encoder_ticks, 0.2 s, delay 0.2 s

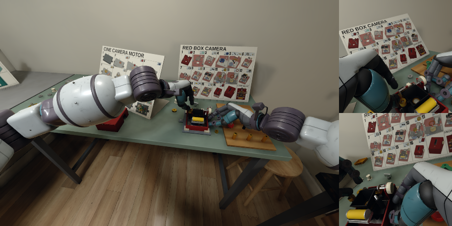R joints 106 66 -82 122 52 -29 94, 718 -114 28, 6 78 -63, 100 -7 0, 6, tips 19 38 152, 24 76 154, 9 54 91. L joints 103 46 -66 123 44 -58 65, 731 -8 92, 17 -41 -90, -91 28 -30, 0, tips 17 -47 150, 23 -80 155, 9 -54 93. Torso joints 282. Base. Head 9 39. Camera 263 10 422, 77 12 -63, 15 -99 0
3250,2798,1118,3436,2634,1720,3121,6,19,38,152,24,76,154,9,54,91,3223,2573,1299,3448,2553,1385,2791,0,17,-47,150,23,-80,155,9,-54,93,282,0,0,2048,2145,2492

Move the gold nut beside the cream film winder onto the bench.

3247,2786,1119,3438,2626,1719,3127,9,22,38,153,24,79,155,9,54,90,3220,2569,1299,3474,2541,1366,2814,22,27,-24,155,23,-80,155,9,-54,93,281,0,0,2048,2145,2492
